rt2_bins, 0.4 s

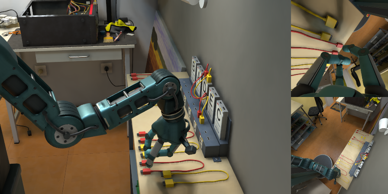R 198 -392 47, 3 39 -92, 4 92 39, 25, tips 0 22 124, 16 9 152, -19 11 152. Base. Camera -597 -290 688, 87 -9 -48, -10 -99 0

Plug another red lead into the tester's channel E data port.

0 128 129 120 149 129 134 212 128 128 128 128 128 128 128 128 128 128 128 128
